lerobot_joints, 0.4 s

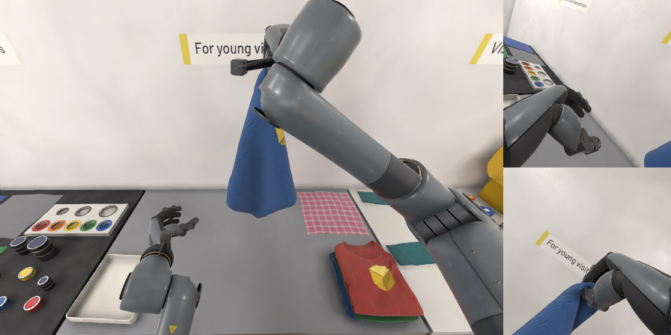R joints 70 37 -34 117 13 -91 56, 612 -42 1384, 70 6 -71, 71 3 70, 0, tips 17 44 121, 24 57 124, 6 56 124, -13 52 121. L joints -22 -6 -20 129 -36 -39 101, 528 190 1021, 81 -47 -35, -50 -87 0, 49, tips 17 -14 124, 26 -79 125, 6 -80 125, -16 -80 121. Torso joints 694. Base. Head 0 35. Camera 138 0 1466, 82 0 -57, 0 -100 0
{"right_j1.pos": 69.6, "right_j2.pos": 36.8, "right_j3.pos": -34.0, "right_j4.pos": 116.9, "right_j5.pos": 12.8, "right_j6.pos": -90.6, "right_j7.pos": 56.4, "right_grip.pos": 0, "right_thumb_x.pos": 16.8, "right_thumb_y.pos": 44.2, "right_thumb_z.pos": 120.6, "right_index_x.pos": 24.4, "right_index_y.pos": 57.0, "right_index_z.pos": 124.1, "right_middle_x.pos": 5.6, "right_middle_y.pos": 56.3, "right_middle_z.pos": 123.7, "right_ring_x.pos": -13.0, "right_ring_y.pos": 52.0, "right_ring_z.pos": 121.0, "left_j1.pos": -22.4, "left_j2.pos": -5.6, "left_j3.pos": -20.4, "left_j4.pos": 129.1, "left_j5.pos": -36.1, "left_j6.pos": -39.0, "left_j7.pos": 100.9, "left_grip.pos": 51, "left_thumb_x.pos": 16.5, "left_thumb_y.pos": -13.7, "left_thumb_z.pos": 123.7, "left_index_x.pos": 26.5, "left_index_y.pos": -79.3, "left_index_z.pos": 124.6, "left_middle_x.pos": 5.6, "left_middle_y.pos": -79.7, "left_middle_z.pos": 124.6, "left_ring_x.pos": -15.5, "left_ring_y.pos": -79.6, "left_ring_z.pos": 121.0, "t1.pos": 694.4, "forward.pos": 0.0, "left.pos": 0.0, "turn_left.pos": 0.0, "pan.pos": 0.0, "tilt.pos": 35.1}

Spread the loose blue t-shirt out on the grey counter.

{"right_j1.pos": 68.0, "right_j2.pos": 37.5, "right_j3.pos": -31.8, "right_j4.pos": 118.0, "right_j5.pos": 15.8, "right_j6.pos": -87.0, "right_j7.pos": 54.1, "right_grip.pos": 0, "right_thumb_x.pos": 21.8, "right_thumb_y.pos": 69.7, "right_thumb_z.pos": 106.7, "right_index_x.pos": 22.5, "right_index_y.pos": 38.4, "right_index_z.pos": 115.9, "right_middle_x.pos": 5.6, "right_middle_y.pos": 47.9, "right_middle_z.pos": 120.2, "right_ring_x.pos": -13.1, "right_ring_y.pos": 52.1, "right_ring_z.pos": 121.0, "left_j1.pos": -22.4, "left_j2.pos": -5.6, "left_j3.pos": -20.4, "left_j4.pos": 129.1, "left_j5.pos": -36.1, "left_j6.pos": -39.0, "left_j7.pos": 100.9, "left_grip.pos": 51, "left_thumb_x.pos": 16.7, "left_thumb_y.pos": -14.2, "left_thumb_z.pos": 123.7, "left_index_x.pos": 26.4, "left_index_y.pos": -78.7, "left_index_z.pos": 124.7, "left_middle_x.pos": 5.6, "left_middle_y.pos": -78.9, "left_middle_z.pos": 124.6, "left_ring_x.pos": -15.4, "left_ring_y.pos": -79.0, "left_ring_z.pos": 121.1, "t1.pos": 694.4, "forward.pos": 0.0, "left.pos": 0.0, "turn_left.pos": 0.0, "pan.pos": 0.0, "tilt.pos": 35.2}
